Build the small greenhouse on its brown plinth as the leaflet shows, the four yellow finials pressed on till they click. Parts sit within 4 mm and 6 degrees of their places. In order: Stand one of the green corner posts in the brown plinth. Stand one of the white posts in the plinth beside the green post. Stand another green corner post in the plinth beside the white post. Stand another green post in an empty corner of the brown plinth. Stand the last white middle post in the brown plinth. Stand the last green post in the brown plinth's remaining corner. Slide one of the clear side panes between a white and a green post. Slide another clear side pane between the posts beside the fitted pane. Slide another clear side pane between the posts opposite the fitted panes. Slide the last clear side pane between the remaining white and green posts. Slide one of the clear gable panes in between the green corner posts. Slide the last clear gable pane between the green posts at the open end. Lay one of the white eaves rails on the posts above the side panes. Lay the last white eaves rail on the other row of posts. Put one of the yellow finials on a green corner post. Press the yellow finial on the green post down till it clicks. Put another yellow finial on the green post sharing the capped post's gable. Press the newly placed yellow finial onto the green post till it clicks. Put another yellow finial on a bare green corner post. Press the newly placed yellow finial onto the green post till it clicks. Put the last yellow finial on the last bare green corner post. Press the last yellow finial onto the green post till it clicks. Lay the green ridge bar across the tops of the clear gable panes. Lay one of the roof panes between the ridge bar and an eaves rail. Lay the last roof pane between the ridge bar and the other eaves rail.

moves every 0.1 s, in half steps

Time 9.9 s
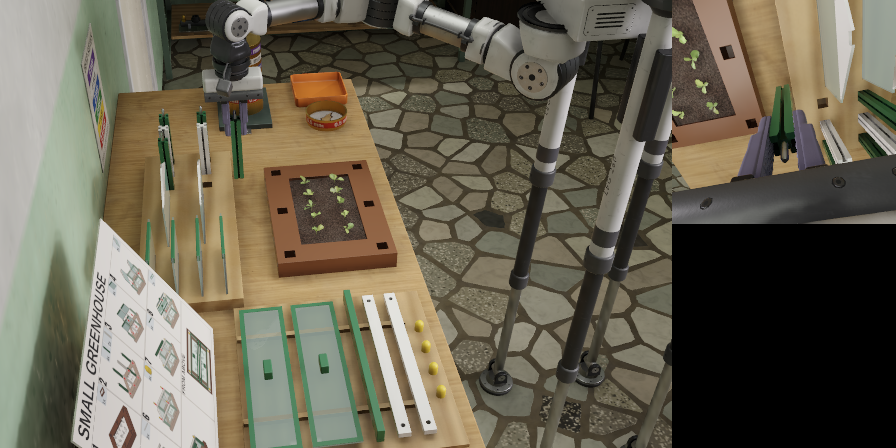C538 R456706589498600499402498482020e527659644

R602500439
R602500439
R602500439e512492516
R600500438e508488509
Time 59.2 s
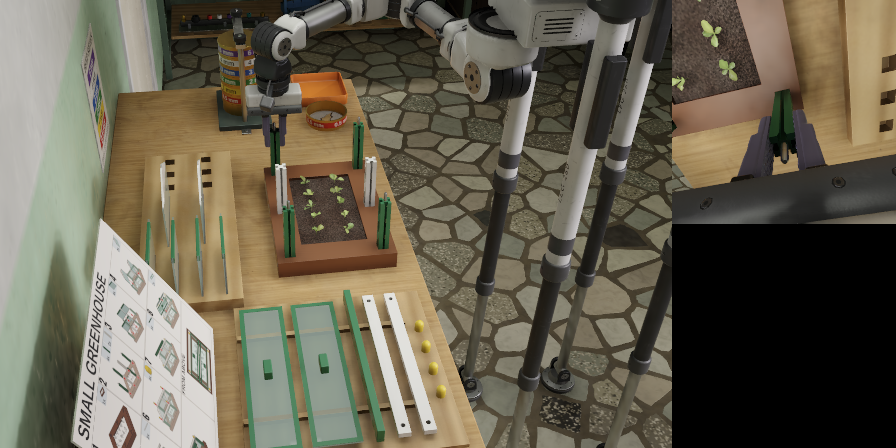C538 R471724610498600501401498485020e538666672

hold
hold
R500502500499500501514
hold
hold
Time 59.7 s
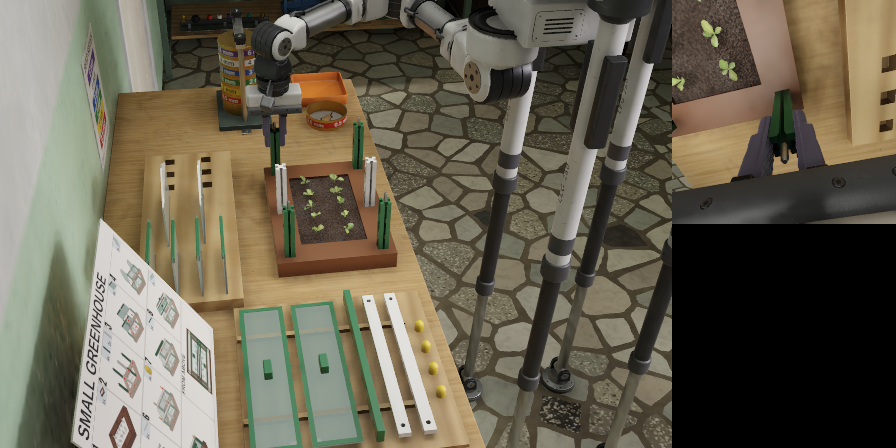C538 R471724610498600500401498485020e538666672

R499502499500500500500
hold
hold
R501486501e504486502
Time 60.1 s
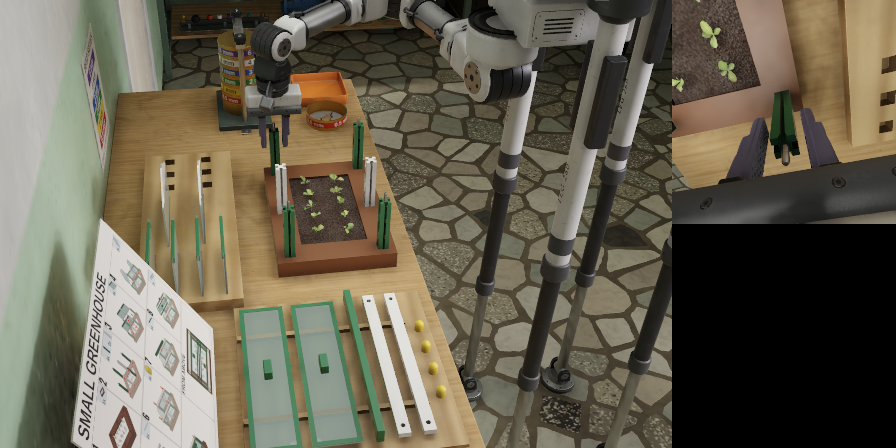C538 R471724610498600500401498485034e538666672

R501462501e501476499
R499434499e503460497
R495410494
R481414474500500500492
